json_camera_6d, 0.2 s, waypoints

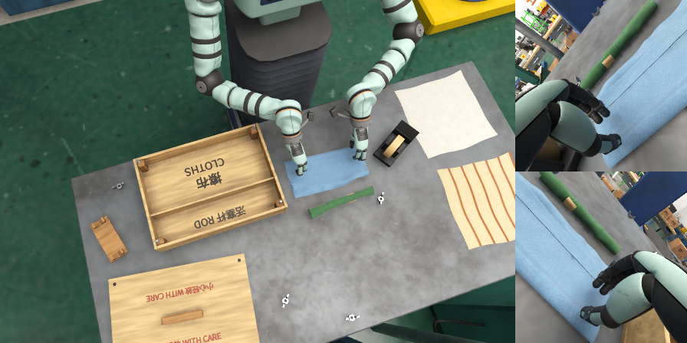R 133 -23 1279, 1 35 94, 30 89 -34, 27, tips 13 19 105, 18 59 105, 3 59 105. L 322 -67 1296, 0 35 94, -26 -90 34, 26, tips 13 -20 104, 18 -58 106, 4 -59 105. Base. Camera 2091, 1 -31 -95
{"right": {"position": [0.133, -0.023, 1.279], "rotation": [0.955, -0.281, 0.095, 0.297, 0.894, -0.337], "gripper": 0.027, "thumb": [0.013, 0.019, 0.105], "index": [0.018, 0.059, 0.105], "middle": [0.003, 0.059, 0.105]}, "left": {"position": [0.322, -0.067, 1.296], "rotation": [-0.966, 0.242, -0.088, -0.258, -0.904, 0.341], "gripper": 0.026, "thumb": [0.013, -0.020, 0.104], "index": [0.018, -0.058, 0.106], "middle": [0.004, -0.059, 0.105]}, "base": [0.000, 0.000, 0.000]}

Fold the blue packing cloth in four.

{"right": {"position": [0.133, -0.026, 1.280], "rotation": [0.957, -0.275, 0.093, 0.290, 0.896, -0.337], "gripper": 0.027, "thumb": [0.012, 0.019, 0.105], "index": [0.018, 0.059, 0.105], "middle": [0.004, 0.059, 0.105]}, "left": {"position": [0.320, -0.070, 1.297], "rotation": [-0.966, 0.242, -0.089, -0.257, -0.905, 0.340], "gripper": 0.027, "thumb": [0.013, -0.020, 0.104], "index": [0.018, -0.059, 0.106], "middle": [0.004, -0.059, 0.105]}, "base": [0.000, 0.000, -0.001]}
